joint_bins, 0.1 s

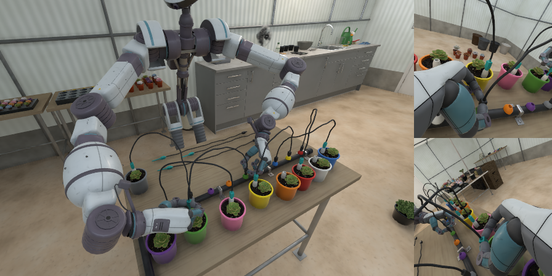R joints 81 43 -70 47 140 -82 -29, 764 -307 133, -58 64 -51, 76 65 -5, 0, tips 23 44 133, 28 72 136, 9 56 78. L joints 85 46 -99 106 12 -22 124, 678 -7 63, -1 -75 -67, -100 0 1, 0, tips 26 -43 133, 27 -72 136, 9 -56 78. Torso joints 507. Base. Camera 1145 -427 637, -75 37 -54, 46 89 -3

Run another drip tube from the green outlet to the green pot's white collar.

127 126 128 125 128 127 126 0 128 128 128 128 128 128 128 128 128 128 128 128 127 128 128 128 0 128 128 128 128 128 128 128 128 128 128 128 128 128
